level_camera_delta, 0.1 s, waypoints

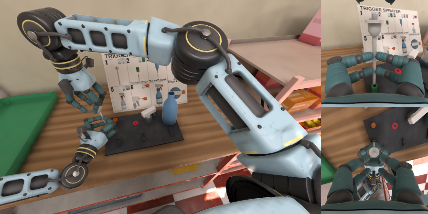R -227 289 292, 1 100 0, 100 -1 -9, 18, tips 19 -17 131, 19 17 131, -19 17 131, -19 -17 131. L -223 393 328, 12 0 99, 99 0 -12, 1, tips 19 8 108, 19 -9 108, -19 -9 108, -19 8 108. Head -25 45. Camera 503, 0 71 70, 100 0 0

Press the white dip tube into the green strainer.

R501500501500501500501t500499501i500500500m500500500r500500500 L501501501500501500499t500496498i500508493m500507495r500493495
